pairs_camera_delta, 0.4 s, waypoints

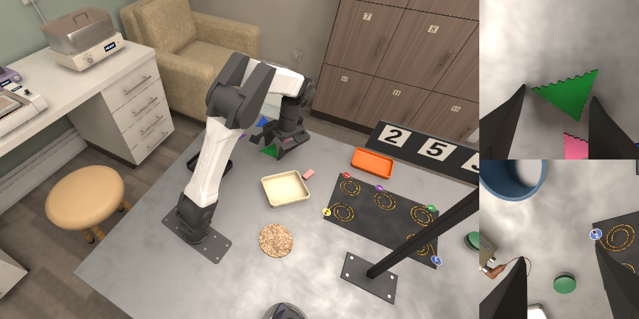R 514 226 479, -1 64 77, -84 -43 34, 75. L 111 -30 840, 2 63 78, -49 -67 56, 70. Camera 640, 0 -64 -77

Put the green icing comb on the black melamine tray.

L: rotation rx=+0.1 ry=+0.1 rz=-0.1 grip=-6
